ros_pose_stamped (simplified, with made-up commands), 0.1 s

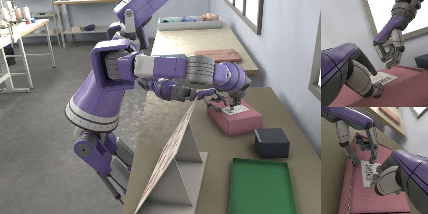R 533 -10 899, 1 3 -100, 12 99 4, 0, tips 22 61 107, 21 42 63, 6 40 64, -10 38 59. L 492 45 899, 68 -31 -67, -72 -10 -68, 10, tips 16 -30 123, 15 -66 126, 6 -44 74, -10 -40 66. Base. Camera 246 -1370 1579, -3 90 -43, 100 1 -5
right_pose: {position: {x: 0.5334, y: -0.0096, z: 0.8987}, orientation: {x: 0.061, y: 0.998, z: 0.017, w: 0.004}}
right_gripper: {position: 0.0000}
right_thumb: {thumb_x: 0.0220, thumb_y: 0.0613, thumb_z: 0.1071}
right_index: {index_x: 0.0207, index_y: 0.0423, index_z: 0.0633}
right_middle: {middle_x: 0.0056, middle_y: 0.0400, middle_z: 0.0643}
right_ring: {ring_x: -0.0097, ring_y: 0.0377, ring_z: 0.0590}
left_pose: {position: {x: 0.4915, y: 0.0450, z: 0.8989}, orientation: {x: -0.637, y: 0.655, z: -0.379, w: 0.147}}
left_gripper: {position: 0.0103}
left_thumb: {thumb_x: 0.0158, thumb_y: -0.0299, thumb_z: 0.1231}
left_index: {index_x: 0.0151, index_y: -0.0664, index_z: 0.1256}
left_middle: {middle_x: 0.0063, middle_y: -0.0439, middle_z: 0.0744}
left_ring: {ring_x: -0.0098, ring_y: -0.0405, ring_z: 0.0657}
base: {forward: 0.0000, left: 0.0000, turn_left: 0.000}

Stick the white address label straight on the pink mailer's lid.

right_pose: {position: {x: 0.5352, y: -0.0083, z: 0.8997}, orientation: {x: 0.061, y: 0.998, z: 0.018, w: 0.003}}
right_thumb: {thumb_x: 0.0221, thumb_y: 0.0644, thumb_z: 0.1051}
right_index: {index_x: 0.0209, index_y: 0.0415, index_z: 0.0642}
right_middle: {middle_x: 0.0056, middle_y: 0.0393, middle_z: 0.0647}
right_ring: {ring_x: -0.0097, ring_y: 0.0378, ring_z: 0.0590}
left_pose: {position: {x: 0.4920, y: 0.0435, z: 0.8867}, orientation: {x: -0.639, y: 0.657, z: -0.374, w: 0.143}}
left_gripper: {position: 0.0439}
left_thumb: {thumb_x: 0.0138, thumb_y: 0.0041, thumb_z: 0.1241}
left_index: {index_x: 0.0145, index_y: -0.0671, index_z: 0.1256}
left_middle: {middle_x: 0.0063, middle_y: -0.0436, middle_z: 0.0738}
left_ring: {ring_x: -0.0098, ring_y: -0.0405, ring_z: 0.0658}
base: {forward: 0.0000, left: 0.0001, turn_left: 0.000}
